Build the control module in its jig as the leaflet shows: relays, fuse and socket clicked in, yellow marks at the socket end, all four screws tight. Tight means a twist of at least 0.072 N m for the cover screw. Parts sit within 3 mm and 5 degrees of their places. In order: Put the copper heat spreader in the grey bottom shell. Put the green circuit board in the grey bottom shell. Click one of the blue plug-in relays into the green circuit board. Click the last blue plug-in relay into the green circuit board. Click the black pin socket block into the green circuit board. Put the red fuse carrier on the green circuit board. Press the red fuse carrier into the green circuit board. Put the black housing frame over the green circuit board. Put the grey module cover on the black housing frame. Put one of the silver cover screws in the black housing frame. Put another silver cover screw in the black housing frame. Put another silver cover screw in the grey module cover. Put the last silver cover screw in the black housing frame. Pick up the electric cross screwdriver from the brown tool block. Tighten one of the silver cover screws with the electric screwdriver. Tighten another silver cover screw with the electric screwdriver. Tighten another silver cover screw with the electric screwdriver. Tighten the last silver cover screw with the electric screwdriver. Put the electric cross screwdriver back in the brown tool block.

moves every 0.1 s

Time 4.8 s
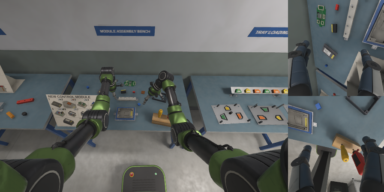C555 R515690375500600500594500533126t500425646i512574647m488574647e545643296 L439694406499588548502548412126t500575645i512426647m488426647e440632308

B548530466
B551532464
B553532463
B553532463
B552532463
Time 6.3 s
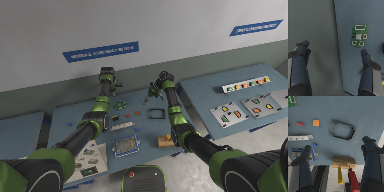C555 R516690373500600500594500533126t500425646i512574647m488574647e546644293 L439694404499588548502548412126t500575645i512426647m488426647e442633305

hold
hold
hold
hold
hold
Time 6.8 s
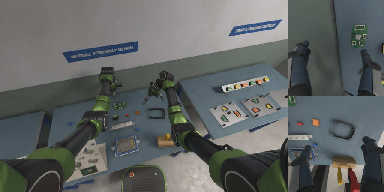C555 R515690375500600500594500533126t500425646i512574647m488574647e545643295 L439694405499588548502548412126t500575645i512426647m488426647e441633307

hold
hold
R501500498 L501499498
R500505499e500504503 L500505499e500503503
R500513500e500512503 L500513499e500511503
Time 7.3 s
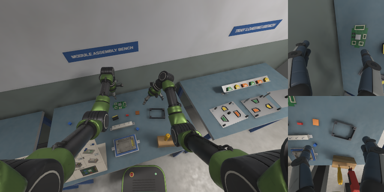C555 R515690375500600500594500533126t500425646i512574647m488574647e545644295 L439694406499588548502548412126t500575645i512426647m488426647e441633308

R500523500e500520503 L500523499e500519503
R500530499e500524502 L500530499e500523503
R500531499e500526502 L500531499e500524503
R501530498e500526502 L500530498e500525503
R501527498e500526502 L500526498e500525503
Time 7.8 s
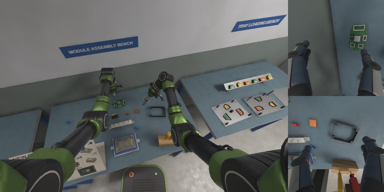C555 R515692375500600500594500533126t500425646i512574647m488574647e545644294 L439696405499588548502548412126t500575645i512426647m488426647e441633307

R501526498e500526502 L501526498e500524503
R500525499e500525503 L501525499e500524503
R500525499e500525503 L501525499e500524503
R500525499e500525503 L500524499e500524503
R500521499e500525503 L500520499e500524502
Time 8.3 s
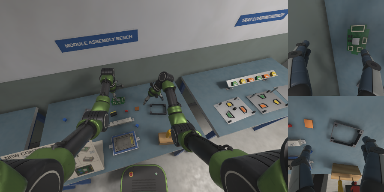C555 R516692375500600500594500533126t500425646i512574647m488574647e545644295 L439695405499588548502548412126t500575645i512426647m488426647e441633307

R500513499e500519503 L500513499e500519502
hold
hold
hold
hold
hold
